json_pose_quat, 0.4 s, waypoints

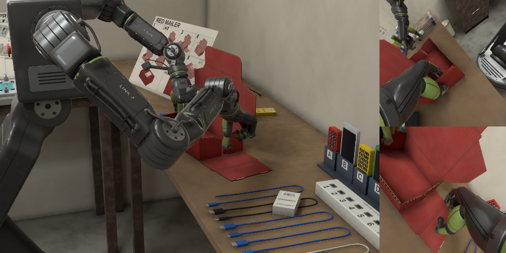R 498 -100 859, 0 3 -100, 82 57 2, 25, tips 16 19 107, 17 75 108, 6 43 74, -10 40 66, -21 39 59. L 421 187 844, -1 0 -100, -4 100 0, 3, tips 16 -38 123, 22 -57 124, 1 -54 121, -10 -43 56, -22 -42 51. Base. Camera -49 -1480 1471, 27 90 -35, 96 -29 -1
{"right": {"position": [0.498, -0.100, 0.859], "rotation": [0.004, -0.461, -0.887, -0.012], "gripper": 0.025, "thumb": [0.016, 0.019, 0.107], "index": [0.017, 0.075, 0.108], "middle": [0.006, 0.043, 0.074], "ring": [-0.010, 0.040, 0.066], "little": [-0.021, 0.039, 0.059]}, "left": {"position": [0.421, 0.187, 0.844], "rotation": [0.005, 0.021, -1.000, -0.002], "gripper": 0.003, "thumb": [0.016, -0.038, 0.123], "index": [0.022, -0.057, 0.124], "middle": [0.001, -0.054, 0.121], "ring": [-0.010, -0.043, 0.056], "little": [-0.022, -0.042, 0.051]}, "base": [0.000, 0.000, 0.000]}

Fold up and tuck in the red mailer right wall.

{"right": {"position": [0.499, -0.117, 0.845], "rotation": [0.007, -0.322, -0.946, -0.029], "index": [0.016, 0.075, 0.108], "middle": [0.006, 0.044, 0.073]}, "left": {"position": [0.421, 0.186, 0.839], "rotation": [0.006, 0.019, -1.000, -0.002], "gripper": 0.000, "thumb": [0.015, -0.071, 0.105], "index": [0.020, -0.039, 0.115], "middle": [0.005, -0.041, 0.114], "little": [-0.022, -0.041, 0.052]}}
